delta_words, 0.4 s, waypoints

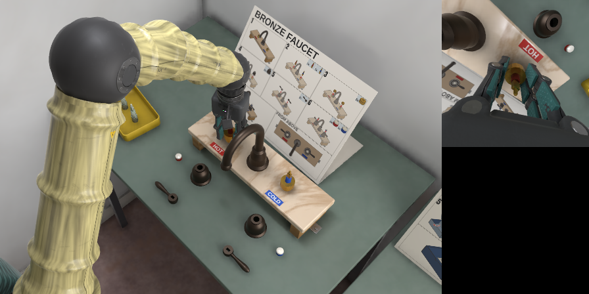R 12 1018 749, 0 100 0, -91 0 40, 33. Camera 1129, -1 82 57, 100 1 0

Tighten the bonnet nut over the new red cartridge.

R left 1 down 1 tipaway 0 open 12
